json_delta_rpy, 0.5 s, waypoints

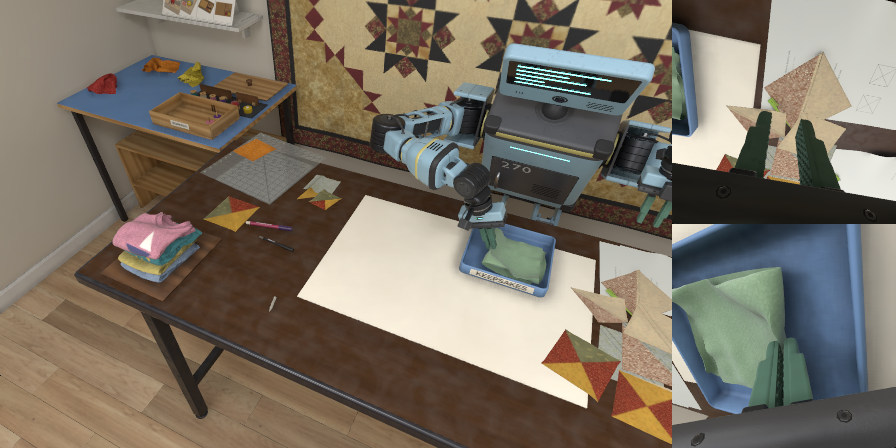R 485 -42 42, -2 43 -90, 3 -90 -43, 3. L 396 278 193, 13 0 -99, 0 100 0, 24. Base. Camera 1429 -13 900, -65 -35 -68, -47 88 -1

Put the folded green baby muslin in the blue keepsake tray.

{"right": {"position": {"x": -0.2, "y": -8.1, "z": -5.2}, "rotation": {"roll": -0.2, "pitch": -0.1, "yaw": 0.0}, "grip": 0.00}, "left": {"position": {"x": 0.0, "y": 0.1, "z": 0.0}}}
